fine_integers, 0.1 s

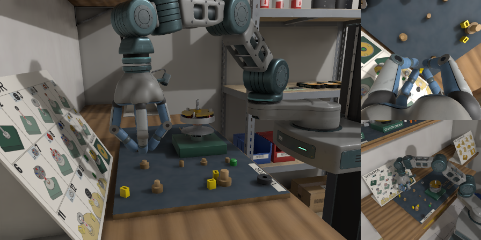R 646 164 965, -1 -1 -100, 4 100 -1, 20, tips 0 -21 156, 19 0 155, 0 18 155, -18 0 155. Base. Camera 693 725 1154, -23 -94 -24, -97 24 -2
64612,16355,96471,-681,-31317,110,1969,0,-2072,15601,1852,0,15494,0,1797,15485,-1827,0,15493,0,0,0

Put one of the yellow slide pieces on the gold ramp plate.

67818,19620,93828,-92,-31388,9,2778,0,-2395,15732,2335,0,15728,0,2376,15721,-2313,0,15708,7,0,-4
